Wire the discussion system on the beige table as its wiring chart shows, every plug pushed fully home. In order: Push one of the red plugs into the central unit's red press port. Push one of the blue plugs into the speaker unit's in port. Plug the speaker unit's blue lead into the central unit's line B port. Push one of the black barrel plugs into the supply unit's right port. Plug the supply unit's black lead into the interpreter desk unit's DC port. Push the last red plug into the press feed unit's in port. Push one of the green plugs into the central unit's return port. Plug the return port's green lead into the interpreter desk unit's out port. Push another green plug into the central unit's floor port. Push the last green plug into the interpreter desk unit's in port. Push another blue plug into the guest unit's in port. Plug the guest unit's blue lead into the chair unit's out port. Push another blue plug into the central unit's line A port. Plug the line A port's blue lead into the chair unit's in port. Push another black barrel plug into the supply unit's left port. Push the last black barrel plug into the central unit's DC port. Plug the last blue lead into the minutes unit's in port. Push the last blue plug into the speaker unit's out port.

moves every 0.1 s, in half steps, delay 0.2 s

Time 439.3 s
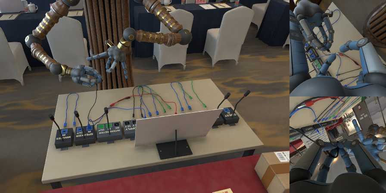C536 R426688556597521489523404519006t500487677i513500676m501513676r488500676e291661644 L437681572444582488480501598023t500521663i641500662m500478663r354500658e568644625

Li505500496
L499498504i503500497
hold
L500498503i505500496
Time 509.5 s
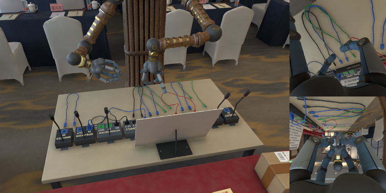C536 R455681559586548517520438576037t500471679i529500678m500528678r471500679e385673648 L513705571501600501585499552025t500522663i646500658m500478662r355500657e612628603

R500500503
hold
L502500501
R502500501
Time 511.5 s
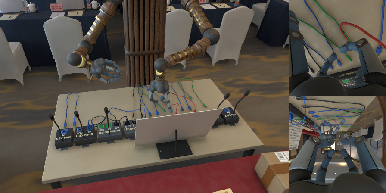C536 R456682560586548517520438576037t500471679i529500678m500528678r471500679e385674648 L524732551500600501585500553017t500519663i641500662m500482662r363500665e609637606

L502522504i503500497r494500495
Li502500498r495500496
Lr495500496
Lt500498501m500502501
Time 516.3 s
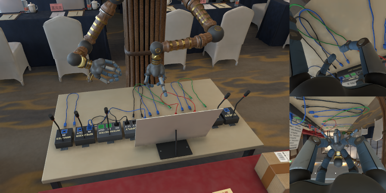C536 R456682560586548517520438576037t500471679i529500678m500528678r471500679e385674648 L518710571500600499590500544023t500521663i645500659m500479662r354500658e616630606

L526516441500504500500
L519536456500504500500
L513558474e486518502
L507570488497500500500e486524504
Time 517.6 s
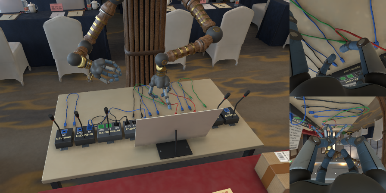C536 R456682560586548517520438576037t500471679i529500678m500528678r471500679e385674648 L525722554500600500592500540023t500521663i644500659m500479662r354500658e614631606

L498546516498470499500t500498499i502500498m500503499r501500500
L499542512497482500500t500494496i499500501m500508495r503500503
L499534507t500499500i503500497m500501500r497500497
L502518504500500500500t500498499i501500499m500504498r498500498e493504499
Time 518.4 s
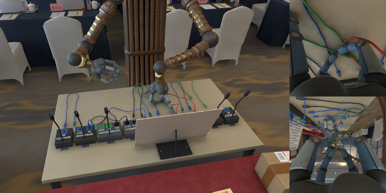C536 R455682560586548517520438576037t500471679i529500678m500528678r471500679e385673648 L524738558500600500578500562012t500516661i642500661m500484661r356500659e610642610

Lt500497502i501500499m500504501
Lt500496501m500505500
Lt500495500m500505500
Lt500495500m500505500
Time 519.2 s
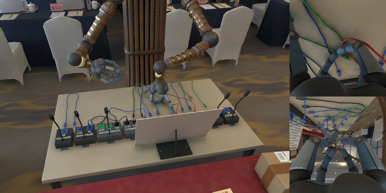C536 R456682560586548517520438576037t500471679i529500678m500528678r471500679e385673648 L524737558500600500578500562000t500509664i646500657m500490664r354500657e611642610

Lt500488490i493500506m500519485r508500506
Lt500487490i492500506m500520484r508500506
L500498503i492500506r508500506
L498486503i492500506r508500506
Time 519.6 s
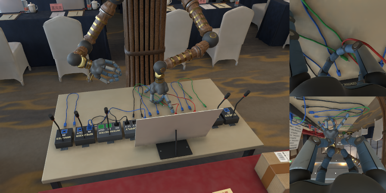C536 R456682559586548517520438576037t500471679i529500678m500528678r471500679e385673648 L524738558500600500578500562000t500507662i641500662m500493662r360500662e611642611

L493472502i492500506r508500505
L486468504500510500500t500492494i492500505m500513490r508500505
L477470507500520500500t500495496i492500505m500508494r508500505
L464476510500526500500i492500505r507500504
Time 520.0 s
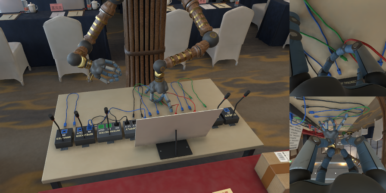C536 R456682560586548517520438576037t500471679i529500678m500528678r471500679e385673648 L522734559500600500579500561000t500507662i632500668m500493662r369500668e610640609

L456482511500530500500i492500505r507500504e467482474
L454492510500530500500t500493495i492500504m500510492r507500504e464484474
L454504510500530500500t500492494i495500502m500512491e461492479
L458514508500526500500t500491493i497500501m500514489r506500503e460500486
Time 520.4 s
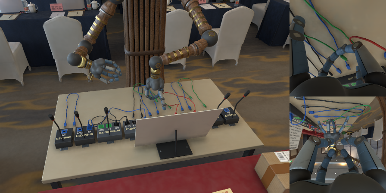C536 R456682560586548517520438576037t500471679i529500678m500528678r471500679e385673648 L515730560500600500589500546000t500507662i624500674m500493662r376500673e606637606

L467518507499522502500t500491492i498500501m500515488r504500502e465502490
L481514505499514502500t500495495i506500497m500509492r495500498e479502494
Lt500503498i517500490m500499497r480500489e491502498
Lt500508500i522500486m500492500r482500489
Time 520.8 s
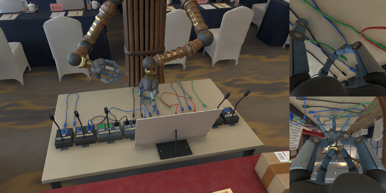C536 R455682559586548517520438576037t500471679i529500678m500528678r471500679e385673648 L506733561501600500596499527000t500507662i618500676m500493662r383500676e598636602

Lt500509501i519500487m500491501r482500488
Lt500507502i513500490m500492502r486500489
L502492501t500503501m500496501
L502458501t500505500m500494500
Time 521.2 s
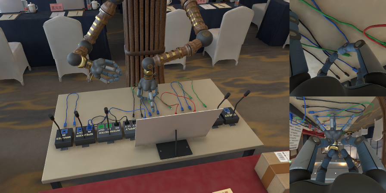C536 R456682560586548517520438576037t500471679i529500678m500528678r471500679e385673648 L505733562500600500597500525011t500516662i641500662m500485662r360500663e598636602

L502422501
L503408500
L504414495e506460482
L508434483501498498500e499462482
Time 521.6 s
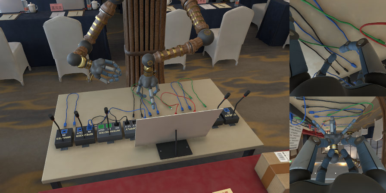C536 R456682559586548517520438576037t500471679i529500678m500528678r471500679e385673648 L505722561500600499597500525022t500521663i645500658m500479662r356500659e601631600

L511456473503494500500e497474488
L512492469502492501500e494492495
L512524469500494500500
L509556479
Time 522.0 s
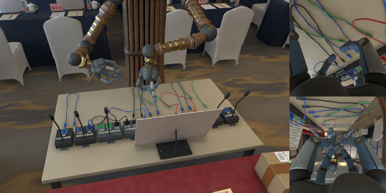C536 R455682560586548517520438576037t500471679i529500678m500528678r471500679e385673648 L507710557500600500596500528024t500522663i646500658m500478662r356500659e602625598

L506568489
L502546497
L502514501
hold
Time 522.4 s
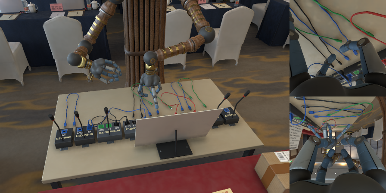C536 R456682559586548517520438576037t500471679i529500678m500528678r471500679e385673648 L508722552500600501596499530024t500522663i646500658m500478662r356500659e599631600

hold
hold
hold
L504510501500486500500
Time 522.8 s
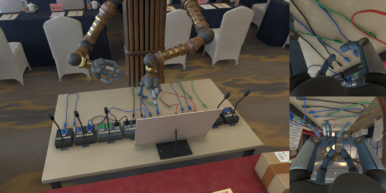C536 R456682560586548517520438576037t500471679i529500678m500528678r471500679e385673648 L508722552500600500596500530024t500522663i646500658m500478662r356500659e599631600

L509524502500474500500
L509528502499470502500e498520509
L509528502499470502500
L509528502500470500500
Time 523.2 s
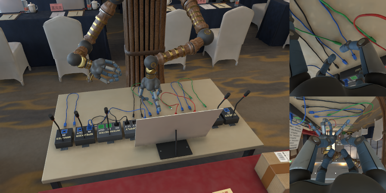C536 R456682560586548517520438576037t500471679i529500678m500528678r471500679e385673648 L509727552500600500590500544024t500522663i646500658m500478662r356500659e599634601

L507526501500470500500
L506526502498474499500
L506526502498478499500
L504524501
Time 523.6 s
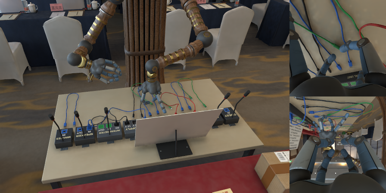C536 R456682560586548517520438576037t500471679i529500678m500528678r471500679e385673648 L511733552500600500577500563024t500522663i646500658m500478662r356500659e598639604

L503520502
L503512502499500502500
hold
Lm500500501
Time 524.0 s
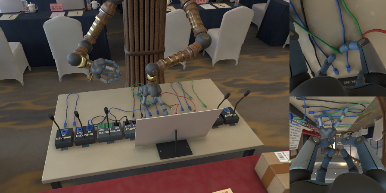C536 R456682560586548517520438576037t500471679i529500678m500528678r471500679e385673648 L511738552500600500574499567024t500521662i646500658m500478662r356500659e597642605

Lt500498501m500502501r498500498
Lt500496501m500504501
Lt500496500m500505500
Lt500495500m500505500
Lt500495500m500505500
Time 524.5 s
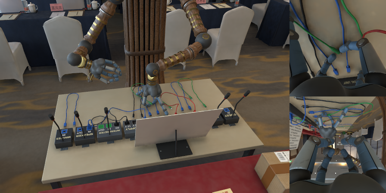C536 R456682560586548517520438576037t500471679i529500678m500528678r471500679e385673648 L512738552500600500574500568018t500519663i646500658m500481663r357500660e598642605

Lt500495500m500505500
Lt500495500m500505500
Lt500497498m500505497
Lt500490493i495500504m500515489r501500500
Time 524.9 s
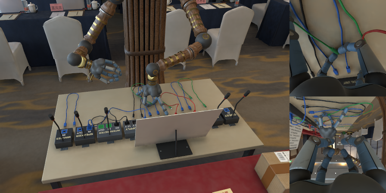C536 R456682560586548517520438576037t500471679i529500678m500528678r471500679e385673648 L512737552500600500574500568008t500514663i646500658m500486663r357500660e598642605

Lt500484487i493500506m500524480r504500504
L499498502t500483486i492500506m500526477r507500506
L499482502i492500506r507500505e499488492
L499464502i492500506r508500506e504480488
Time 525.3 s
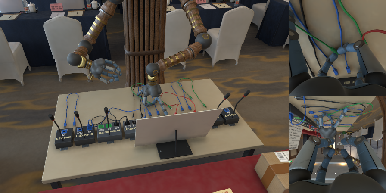C536 R456682560586548517520438576037t500471679i529500678m500528678r471500679e385673648 L512738552500600500574500568004t500512662i641500662m500488662r360500663e598642605

L502446501i492500505r507500505e509476489
L502430504i492500505r506500504e511472489
L502414504i492500505r503500502e512464484
L503408502i492500505r502500501e512462484
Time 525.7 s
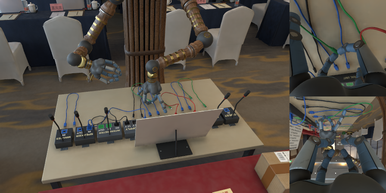C536 R455682559586548517520438576037t500471679i529500678m500528678r471500679e385673648 L511729552500600500574500567004t500512662i630500669m500488662r369500670e601637603

L501416506500496503500i491500505r503500501e513470490
L501430511501488506500e518484499
L504450518501480511500i495500502r504500502e529502512
L507468521499472517500i496500501r507500503e537518524
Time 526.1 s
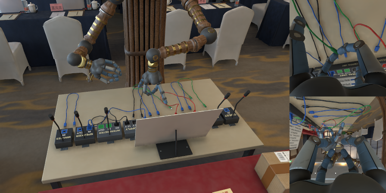C536 R455682560586548517520438576037t500471679i529500678m500528678r471500679e385673648 L511710552498600499572502569004t500512662i621500675m500488662r374500672e605630602

L505478522500470520500
L503484525501470518500i499500501r506500503
L505486527502468520500r504500502
L505486527504468521500
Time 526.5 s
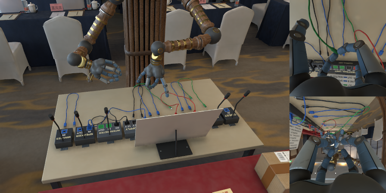C536 R456682560586548517520438576037t500471679i529500678m500528678r471500679e385674648 L512704556488599497558509581004t500512662i616500677m500488662r380500675e613634607

L506484525504470521500
L505486527504470521500e528536545
L505486527505470519500
R508500503 L505486527507472521500
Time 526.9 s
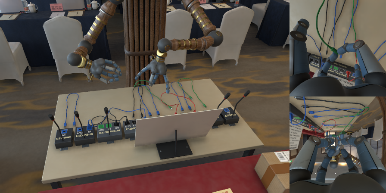C536 R456682560586548517520438576037t500471679i529500678m500528678r471500679e385674648 L512700562472596494531515594004t500512662i616500677m500488662r384500677e622645619

R534504512503500490500 L503484525508472522500
R564508520503500480500e546534513 L506484525508472522500
R577510522504500475500e556538519 L506486525511472521500
R577510522504500475500e562538518 L505486527511472521500
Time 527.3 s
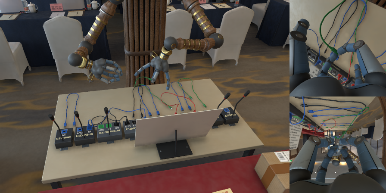C536 R461682561589543518516436575037t500471679i529500678m500528678r471500679e390678650 L512697567459591492507512599004t500512662i616500677m500488662r384500677e626655632

R577512522506500477500e566538519 L503486525511474521500
R577512525506500477500e571538520 L504488524511476521500
R578510524504500475500e572534521 L503492515507486513500
R572508521503500477500e569530519
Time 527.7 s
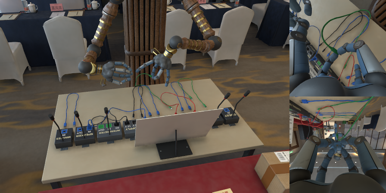C536 R476684565594527519505432573037t500471679i529500678m500528678r471500679e401684654 L513694571448585489487505599004t500512662i616500677m500488662r384500677e627662642

R543506513503500487500
R513502506
hold
hold
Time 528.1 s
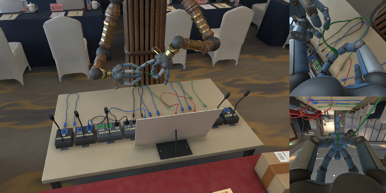C536 R490686569597512519494430571037t500471679i529500678m500528678r471500679e416691659 L513693573444582489480500598004t500512662i616500677m500488662r384500677e627665646

hold
hold
R503498502
L502500504
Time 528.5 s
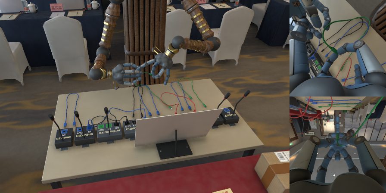C536 R490686569597512519494430571037t500471679i529500678m500528678r471500679e416691658 L513693573444582489481500598004t500512662i616500677m500488662r384500677e627665646

R502498504
L500498503
hold
hold
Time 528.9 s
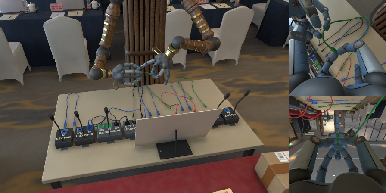C536 R490686569597512519495430571037t500471679i529500678m500528678r471500679e416691659 L513693573444582489481500598004t500512662i616500677m500488662r384500677e628665647

hold
R509500502487492497500t500495500i505500501m500505501r495500500
R518500504475482496500
R525500504471478495500i504500500m500504500
R526500505471480495500
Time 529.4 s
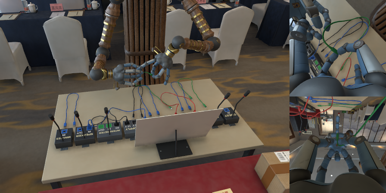C536 R492686569596512525488437577044t500468679i532500679m500532679r468500679e414690655 L513693573444582489481500598004t500512662i616500677m500488662r384500677e628665647

R529502508481488495500
R534504512490494497500e506500489
R542504515e513504500
R542504515t500503500i498500500m500498500r503500500e519506505
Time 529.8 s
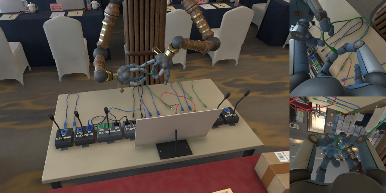C536 R498687570593513533478449583047t500467679i533500679m500533679r466500679e412688649 L513693573444582489481500598004t500512662i616500677m500488662r384500677e627665647

R533504510t500503499i497500499m500496499r505500498e514504501
R523502503t500511495i485500493m500485493r516500493
R518502499t500503500i497500500m500497500r502500500
R514502501t500506498i492500497m500493497r508500497
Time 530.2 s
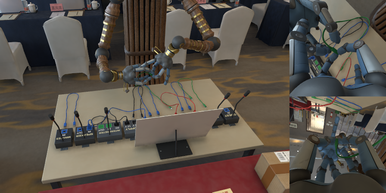C536 R506688572593514534477450584036t500472677i528500677m500528677r473500677e416689649 L513693573444582489481500598004t500512662i616500677m500488662r384500677e627665647

R509500502t500496503i506500504m500506504r495500504
Rt500502499i498500499m500498499r503500499
Rt500496502i504500503m500504503r495500503
Rt500500502i501500502m500501502r500500502
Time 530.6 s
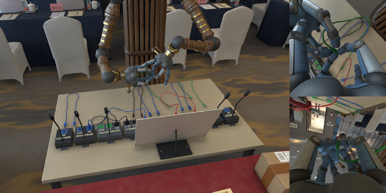C536 R508688572593514533478450584033t500474678i526500677m500526677r475500677e416689649 L513693573444582489481500598004t500512662i616500677m500488662r384500677e628665647

Rt500506502i496500502m500496502r505500502
Rt500511500i489500500m500489500r512500500
Rt500514499i487500499m500487499r513500499
R503498505t500508498i492500499m500494499r507500499
